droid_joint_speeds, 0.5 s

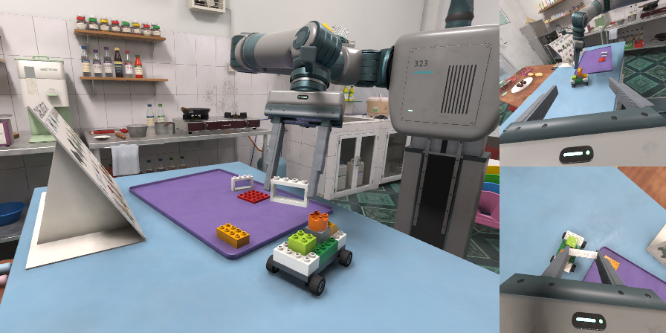R joints 94 28 -95 99 -108 71 56, 717 -69 975, 41 14 -90, 32 -95 1, 63. L joints 30 55 -1 106 -62 79 -54, 562 305 1108, 25 -90 -35, -97 -20 -17, 128. Torso joints 688. Base. Camera 1102 204 1135, -70 -67 -26, -69 72 1

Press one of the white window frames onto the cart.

[-0.02, -0.25, -0.02, -0.12, -0.11, 0.20, 0.54, 0.59, 0.00, 0.00, 0.00, 0.00, 0.00, 0.00, 0.00, 0.00, 0.000, 0.000, 0.000, 0.000]
